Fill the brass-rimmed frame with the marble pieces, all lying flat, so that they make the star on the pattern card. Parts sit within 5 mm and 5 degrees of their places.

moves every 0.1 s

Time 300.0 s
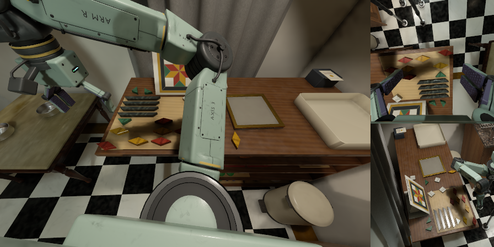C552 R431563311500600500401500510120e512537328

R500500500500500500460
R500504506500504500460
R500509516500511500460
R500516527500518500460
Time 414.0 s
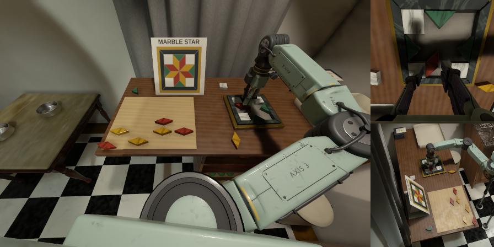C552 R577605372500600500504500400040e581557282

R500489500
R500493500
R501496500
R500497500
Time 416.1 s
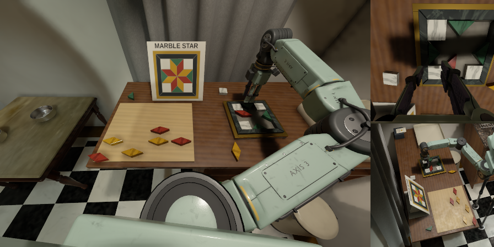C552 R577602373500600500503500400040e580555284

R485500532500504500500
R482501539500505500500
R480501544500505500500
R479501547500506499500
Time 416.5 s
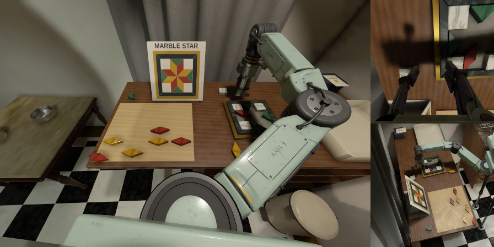C552 R570602389499600499497499400059e570555300

R480503546501506499500
R481506543501505500500
R486512533501504500500
R490517522501504499500
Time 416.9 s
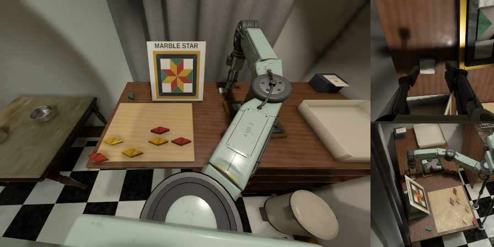C552 R562604406499600499489499401059e553557318

R496516512
R499512505
R500508501
R500504500
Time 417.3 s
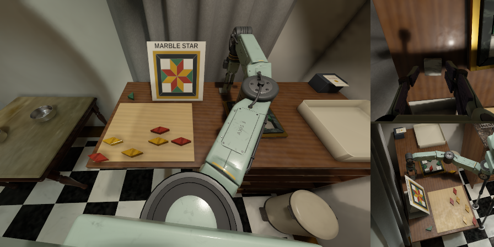C552 R561610410500600500487500401059e550560321

R501501500
hold
hold
hold
R497502500
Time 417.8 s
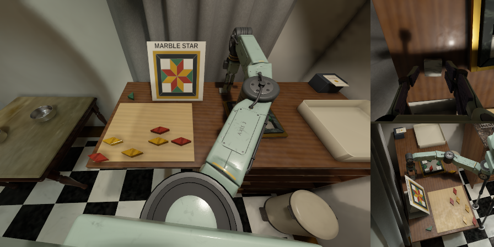C552 R561610410500600500487500401059e550561321

R495505499
R494509499500499500500
R495511500
R497513500
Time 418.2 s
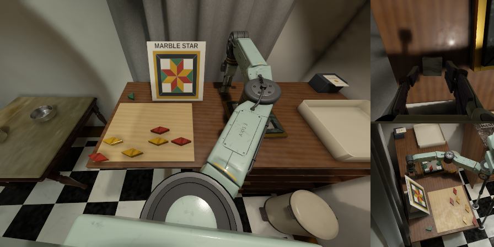C552 R558614410500600500488500401059e552562320

R499513500
R500510500
R500505500
R500502500
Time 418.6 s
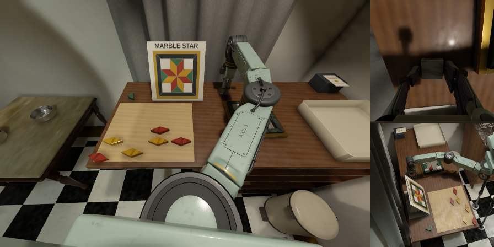C552 R558618409500600500488500401059e553564320

hold
R500500500500499500460
R500500500500499500460
R500500500500500500460
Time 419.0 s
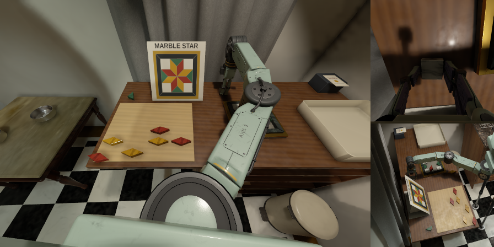C552 R558618409500600500488500401053e553564320

R500500500500501500460
R500500500500500500460
R500500500500500500490
R500499500500500500490
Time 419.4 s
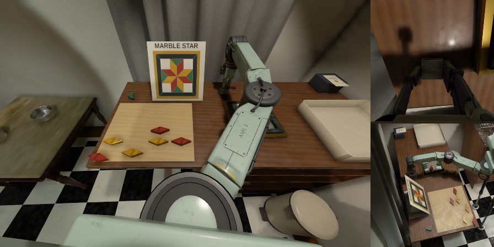C552 R558618409500600500488500401049e553564319

R500493500500500500490
R500486500
R500482500
R499482500
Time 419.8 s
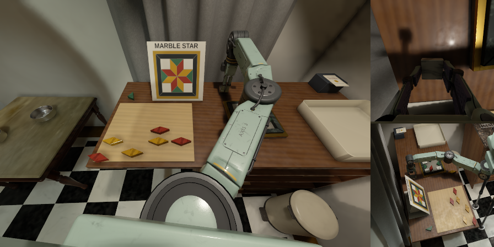C552 R558612409500600500488500401049e552562320

R500487500
R500492500
R500496500
hold
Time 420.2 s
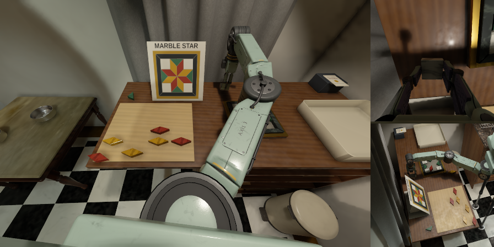C552 R558609410500600500488500401049e551560320

hold
hold
R504490494500499500500
R508481486
R516480474500498500500
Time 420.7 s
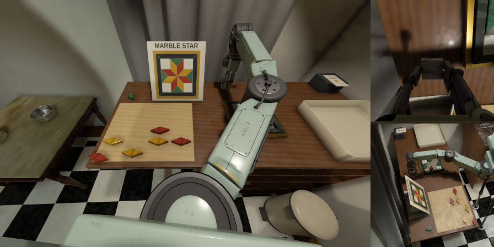C552 R560605407500600500489500401049e554558317

R523485462500497500500
R528492455500497501500
R529497452499497501500
R529499452499497501500
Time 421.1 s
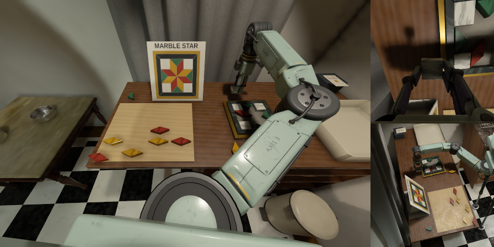C552 R571601389501600501493501400049e571554299

R529500452499497501500
R529500452499497501500
R529500452e521503455
R529500452499497500500
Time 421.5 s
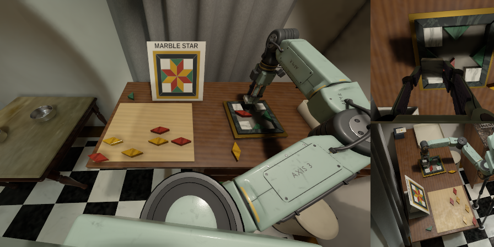C552 R583601368500600501497501400049e582554279

R530500451499497500500
R529500453499497501500
R528502455499497501500
R525507460
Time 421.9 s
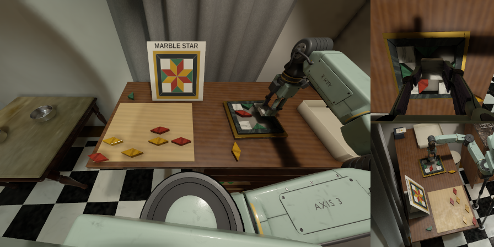C552 R595602348500600500502500400049e587555259

R519511469500498500500
R510513483
R504512494
R501509499
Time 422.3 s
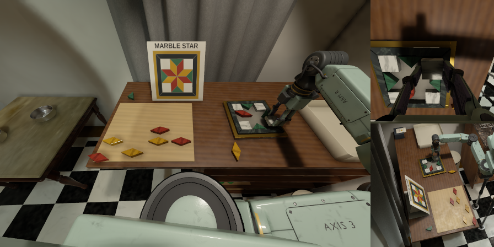C552 R601607339500600500504500400049e588558251

R500506500
hold
hold
hold
R500502500
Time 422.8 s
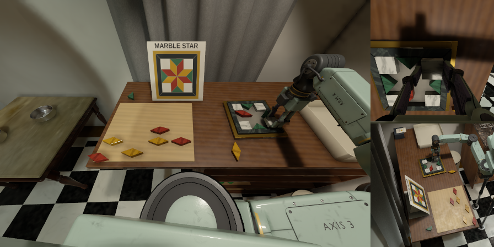C552 R601608339500600500504500400049e588559251

R500505499
R500506499
R500506500
R501506500
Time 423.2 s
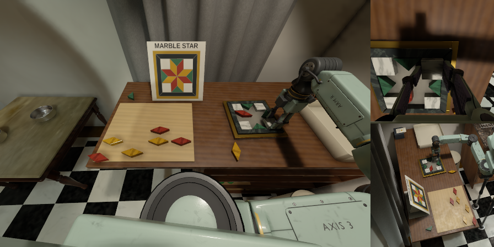C552 R601611339500600500504500400049e589560250

R501505499
R501504499
R501503499
hold
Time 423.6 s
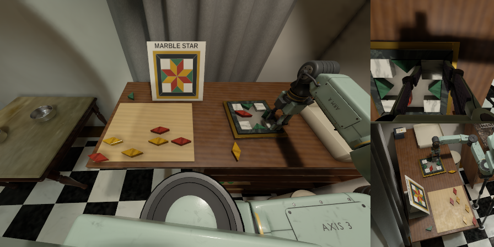C552 R601613339500600500504500400049e589561250

hold
hold
R500500500500500500514
R500500500500500500506
hold
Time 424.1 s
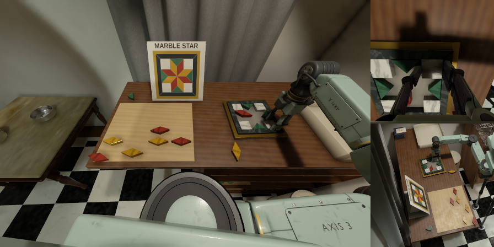C552 R601613339500600500504500400053e589561250

hold
R498494501500498500490
R494484502500496500500
R482479505500493500500
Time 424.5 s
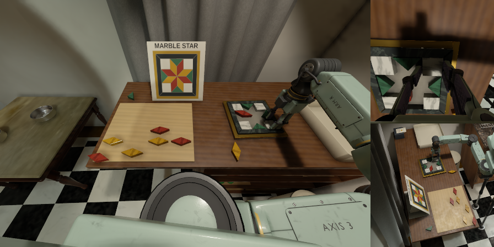C552 R600610339500600500507500400045e589559250

R467481510500489500500
R456487513499487500500e498495514
R450493514499486500500
R447497514500486500500
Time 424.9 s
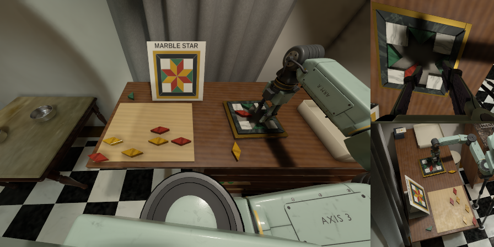C552 R583604344500600500524500403045e588556255

R447499514500486500500
R448500514500486501500
R447500514500486501500
R448500513500486501500
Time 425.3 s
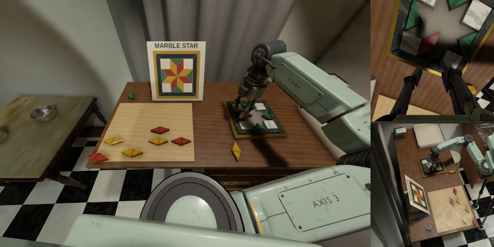C552 R560604350500600500544500410045e586555265

R448500512500486501500
R447500513500486500500e491501532
R447500513500486500500
R447501513500486501500
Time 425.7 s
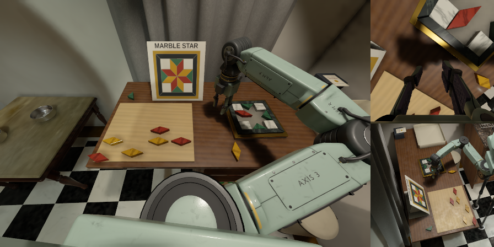C552 R537604356501600500562499422045e582554279

R448500512500486501500
R447500513500486500500
R446500513501485500500
R448500513501486501500
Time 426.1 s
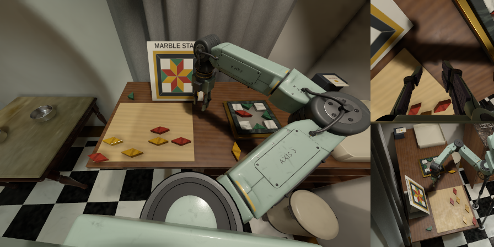C552 R514604361501600500577499437045e573553294

R448500513500486501500
R447500514500486500500
R448500514500486500500e468502535
R448500515500486501500e466505534
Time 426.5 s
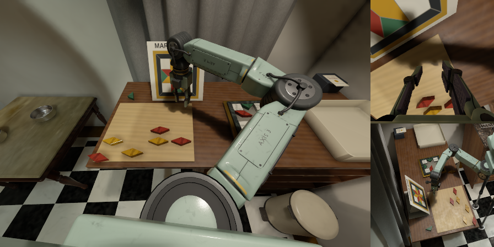C552 R491604367501600500589499454045e560552310

R448500515500486501500
R449500516501486500500
R448500517501486500500
R449500517501486501500
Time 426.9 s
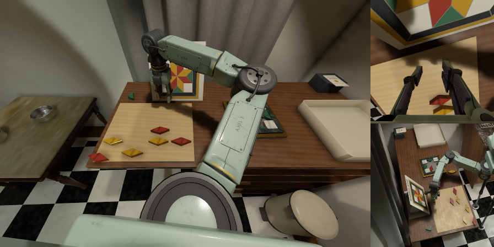C552 R469604374501600499597499474045e542553324

R450500518501486501500
R449500519501486501500
R450500519501486500500
R450500521501486500500
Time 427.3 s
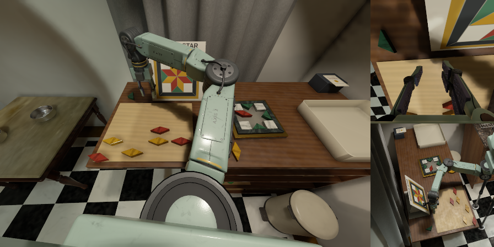C552 R447604382500600499600500495045e521554332

R450500522501486500500
R452501522501487501500
R453501523501487501500
R457503522501487501500
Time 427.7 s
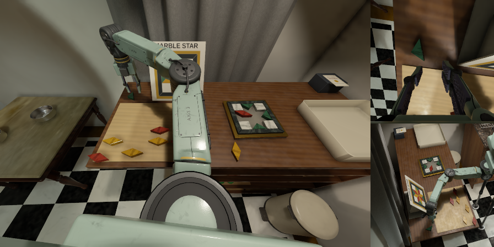C552 R425604392500600499599500516045e494556335

R466508518501489500500
R479512513502493500500
R491513507502496500500
R499511504
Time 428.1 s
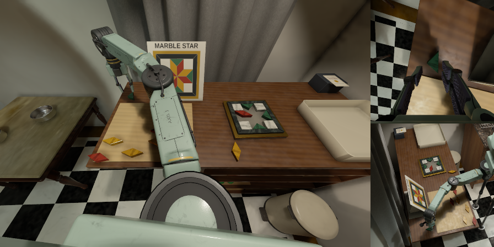C552 R415608397501600499596500528045e478559333

R500507502
hold
hold
R501500500
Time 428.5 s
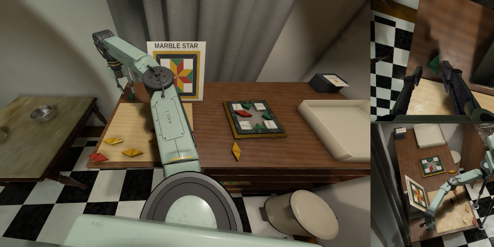C552 R415610397500600500596500528045e478560334

hold
hold
R500507500
R500514500500499500500
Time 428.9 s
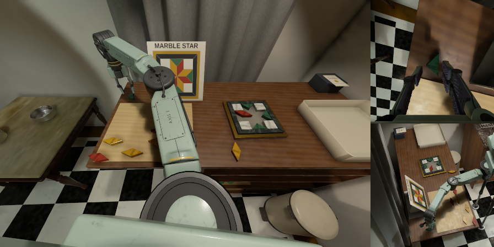C552 R415611397500600500596500528045e479561334

R501517500
R500514500
R500510500
R500505500
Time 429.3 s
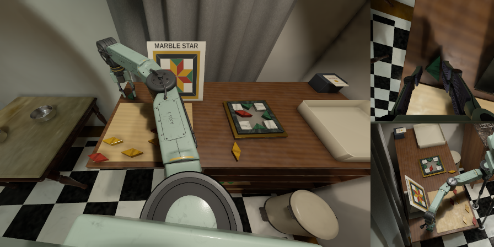C552 R415617397500600500596500529045e480564335

hold
hold
R500500500500500500460
R500500500500500500460
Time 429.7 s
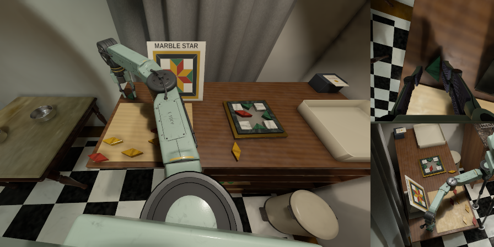C552 R415618397500600500596500529044e480564335

R500500500500500500460
R500500500500500500462
hold
hold
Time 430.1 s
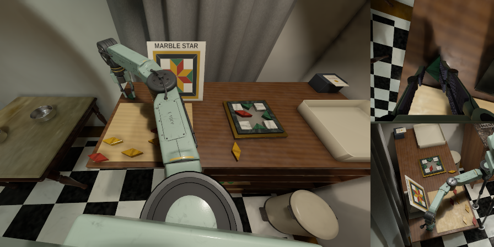C552 R415618397500600500596500529033e480564335

R500499500
R500494500
R500487500
R500483500
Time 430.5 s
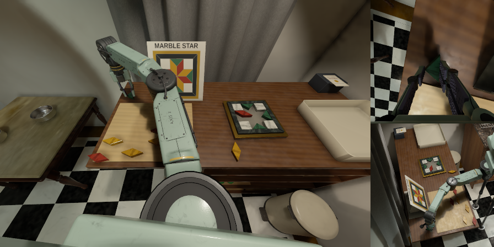C552 R415615397500600500596500529033e480562334

R500483500
R500487500
R500492500
R500496500
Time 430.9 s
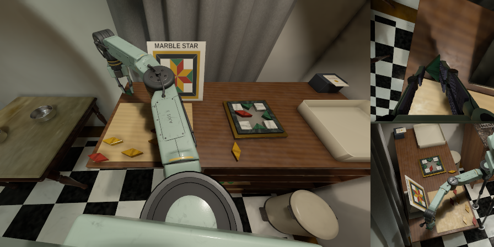C552 R415610397500600500596500529033e479560334

hold
hold
hold
R506490496500494500500
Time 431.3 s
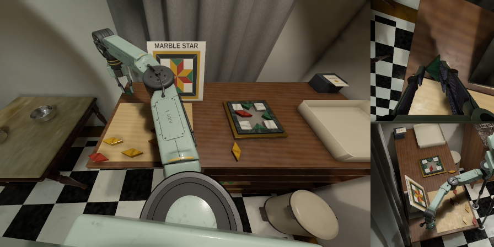C552 R415609397500600500595500530033e478560334

R513481492500487500500
R528480486500480501500
R542486479499474500500
R552492476498471500500
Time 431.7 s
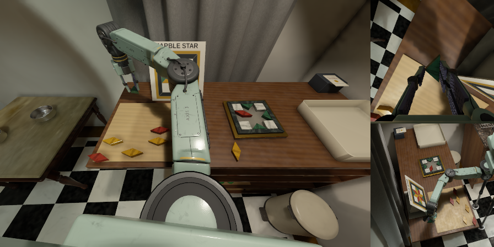C552 R429602390500600501581499559033e496555335

R557496475498468500500
R560499476499467500500e569505491
R562500477499467499500
R562501480498468499500
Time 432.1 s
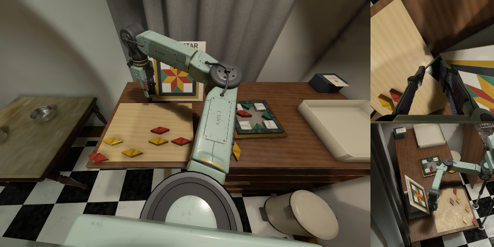C552 R455601380500600501544499590033e526556331

R562500481498468499500
R562500483499468500500e553495472
R562500484499467500500e551494468
R562500485499467499500
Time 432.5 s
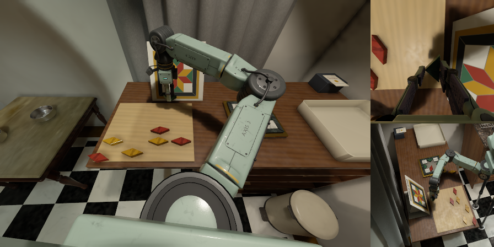C552 R481601372500600501497499600033e550555320

R563501486499467499500e543500465
R565500486499467499500e540496461
R564499487499468499500e536502462
R564500487499467500500e533496458
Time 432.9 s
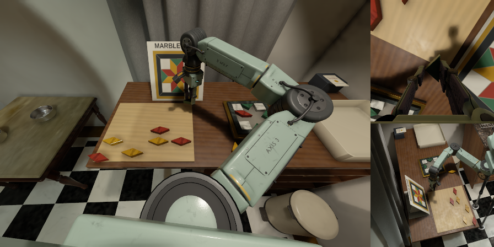C552 R509601366500600501450499587033e568556303

R563501488499468500500e529496458
R564500487500468499500e526504460
R564500487500467499500e522503461
R562500487499467499500e517496462
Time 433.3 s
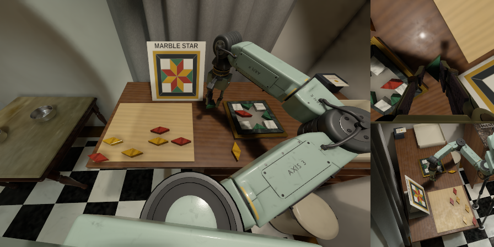C552 R536601361500600500416500554033e579556285

R563499487499467499500e515500464
R560500487500469500500
R554502487500471500500
R546507489500475499500
